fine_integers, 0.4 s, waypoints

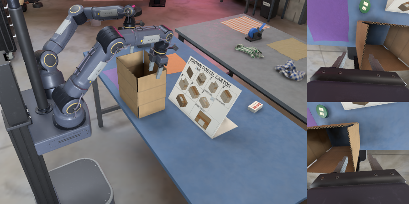R 529 -176 299, -15 12 -98, 0 -99 -12, 64. L 531 129 299, -15 -12 -98, -1 -99 12, 69. Base. Camera -128 -1262 1083, 41 68 -61, 86 -51 1
52947,-17617,29917,-30126,-84,2352,6372,53096,12852,29942,30098,-240,-2212,6926,0,0,0

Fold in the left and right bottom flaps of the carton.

53985,-19395,29917,-29304,-116,1387,4972,54117,14572,29942,29307,-269,-1293,5876,11,-5,0
